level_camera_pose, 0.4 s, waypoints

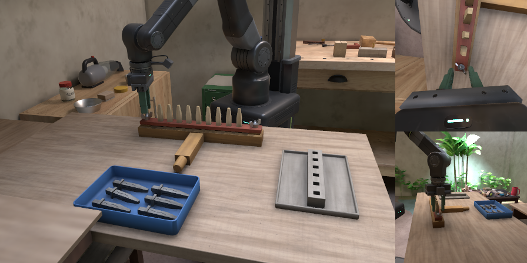R -184 375 1026, 0 100 0, -7 0 -100, 36. Base. Camera 469, -2 41 91, 100 4 0
R454594507500600500493500400036 B500500500

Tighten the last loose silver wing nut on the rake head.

R454594507500600500576500435036
